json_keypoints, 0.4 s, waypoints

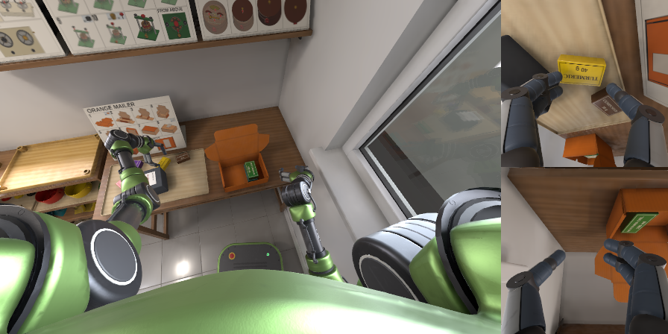R 465 -197 993, 70 13 -70, -26 96 -8, 55, tips 0 -37 145, 12 35 146, -12 35 147. L 622 483 883, -7 -20 -98, 94 -34 0, 62, tips 0 41 146, 12 -39 146, -12 -39 146. Base. Head -2 60. Camera 100 -1 1665, 50 -2 -87, -3 -100 0
{"right": {"points": [381.5, -212.8, 1077.5, 475.0, -232.9, 996.0, 455.3, -161.1, 989.8], "thumb": [0.0, -36.6, 145.5], "index": [11.5, 35.3, 146.2], "middle": [-11.5, 35.2, 147.0]}, "left": {"points": [630.7, 506.0, 1000.3, 660.9, 468.3, 882.9, 583.5, 496.7, 882.9], "thumb": [0.0, 40.6, 145.8], "index": [11.5, -39.0, 146.3], "middle": [-11.5, -39.0, 146.5]}, "base": [0.0, 0.0, 0.000], "head": [-0.034, 1.046]}

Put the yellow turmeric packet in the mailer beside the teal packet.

{"right": {"points": [381.7, -212.6, 1077.3, 475.2, -232.6, 995.8, 455.5, -161.0, 989.8], "thumb": [0.0, -36.8, 145.5], "index": [11.5, 35.1, 146.3], "middle": [-11.5, 35.5, 146.6]}, "left": {"points": [630.0, 505.1, 965.1, 671.5, 463.4, 847.7, 571.5, 500.2, 847.7], "thumb": [0.0, 51.5, 145.7], "index": [11.5, -51.5, 146.3], "middle": [-11.5, -51.0, 146.4]}, "head": [-0.037, 1.044]}
